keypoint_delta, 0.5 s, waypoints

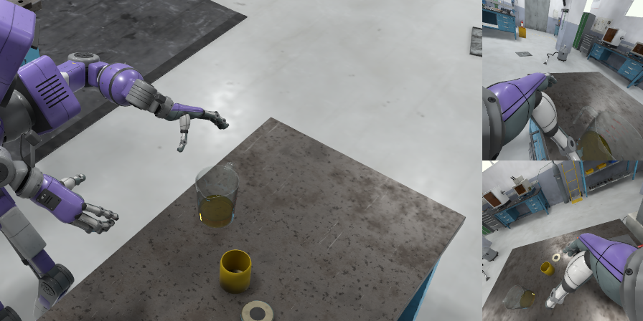R -250 1059 967, 48 61 63, 64 25 -73, 96, tips 15 -12 123, 21 106 124, 4 106 125, -13 107 122. L -37 1308 1427, 49 67 -56, -74 -3 -68, 96, tips 15 36 107, 21 -130 107, 4 -130 108, -13 -131 105. Camera 1471, 3 69 72, 100 -5 0

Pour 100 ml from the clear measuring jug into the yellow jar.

R500500500 L473541456488474482507468458t500500500i500500500
